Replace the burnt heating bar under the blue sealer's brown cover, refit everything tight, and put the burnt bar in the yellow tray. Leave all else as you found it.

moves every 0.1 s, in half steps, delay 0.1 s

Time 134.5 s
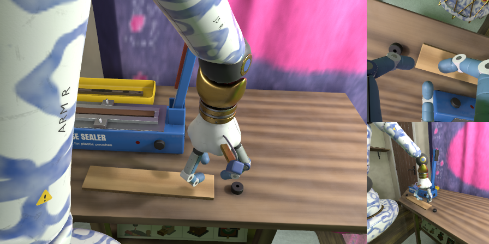C540 R523614346499600500401499517037t500468636i521512631m480512631e487497299

R574522512501464498500t500504497
R546514509501476498500t500504498
R520506505t500503499m500499500
Rm499500500
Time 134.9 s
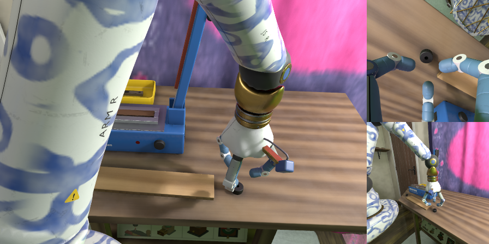C540 R534617348499600500400499499037t500472633i522513632m478513632e494500303

R500502500
hold
R500512500
R500526500
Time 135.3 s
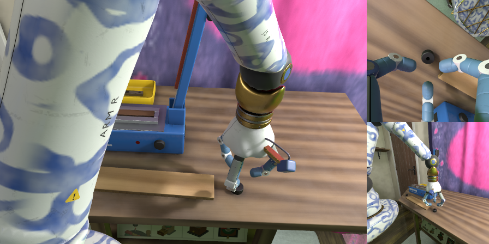C540 R534618348500600500400500499037t500473633i522513632m477513632e494500303

R502542501
R503550499
R501546498
R500534500
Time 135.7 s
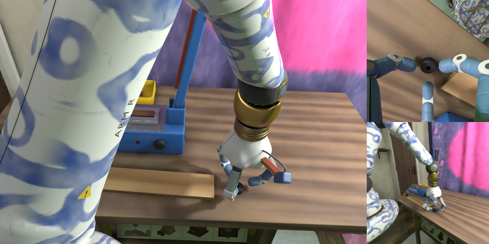C540 R534626348500600500400500499037t500473633i522513632m477513632e499503307

R500520500
hold
hold
Rt500503500i498498500m502499500
Rt500505500i496497500m504498500
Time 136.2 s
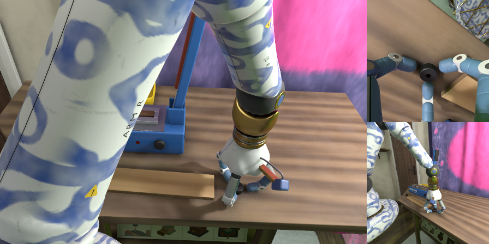C540 R534629348500600500400500499037t500473633i522513632m477513632e500504308

Rm504498500
Rt500504500i496498500m504498500
Rt500503500i496498500m504498500
Rt500503500m504498500
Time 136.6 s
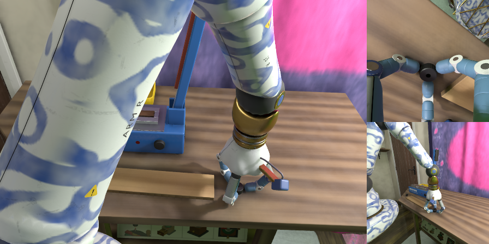C540 R534629348500600500400500499026t500479633i518510632m481511632e500504308

Rt500499500i499499500m501499500
Rt500502498i496498497m504498497
Rt500505496i492496495m507496495
Rt500507496i491495494m509495494
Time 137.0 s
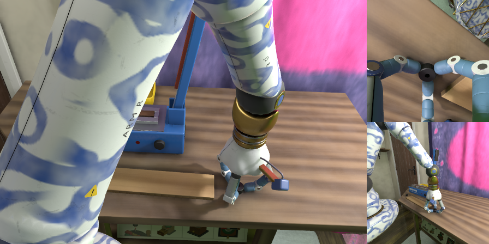C540 R534628348500600500400500499022t500480632i516509632m484509632e500504308

Rt500505497
hold
hold
hold
R488480500500492500500
